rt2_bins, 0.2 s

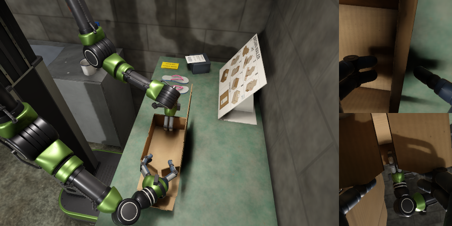R 473 -123 89, -5 97 -23, -99 -3 11, 61, tips 0 -38 140, 12 40 143, -12 40 142. L 473 107 32, 0 -9 -100, 0 100 -9, 50, tips 0 34 131, 12 -33 131, -12 -33 132. Base. Camera 577 -500 804, -12 65 -75, 99 17 0

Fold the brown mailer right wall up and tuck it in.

0 128 128 132 128 128 128 125 128 128 128 128 128 128 128 128 128 128 128 139 126 128 128 159 128 127 127 128 130 127 128 130 127 128 128 128
